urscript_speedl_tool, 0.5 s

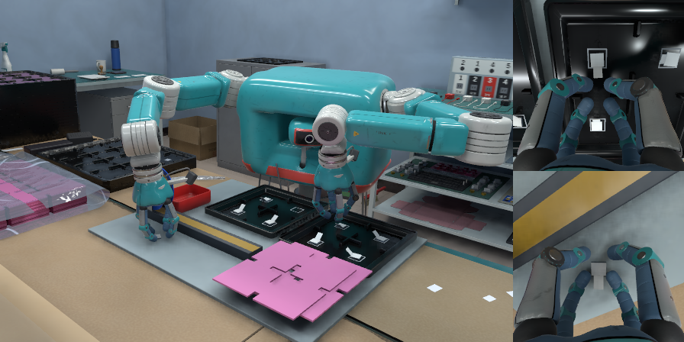R -201 446 927, 12 99 5, -42 10 -90, 30, tips 0 -21 123, 22 0 123, 0 22 123, -22 0 123. L 188 411 969, 15 98 16, 98 -16 7, 22, tips 0 18 123, 18 0 123, 0 -17 123, -18 0 123. Base. Camera 1219, 1 31 95, 100 -2 0

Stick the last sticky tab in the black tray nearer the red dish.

speedl(in_tool([0.001, 0.000, 0.002, -0.01, 0.01, 0.00]), a=5) # right
rq_move(232) # right
set_thumb([0.000, 0.017, 0.000]) # right
set_index([-0.014, 0.000, 0.000]) # right
set_middle([0.000, -0.014, 0.000]) # right
set_ring([0.010, 0.000, 0.001]) # right
speedl(in_tool([0.000, 0.000, 0.000, 0.00, 0.00, 0.00]), a=5) # left
rq_move(211) # left
set_thumb([0.000, 0.000, 0.000]) # left
set_index([0.000, 0.000, 0.000]) # left
set_middle([0.000, 0.000, 0.000]) # left
set_ring([0.000, 0.000, 0.000]) # left
set_base([0.000, 0.000, 0.000])
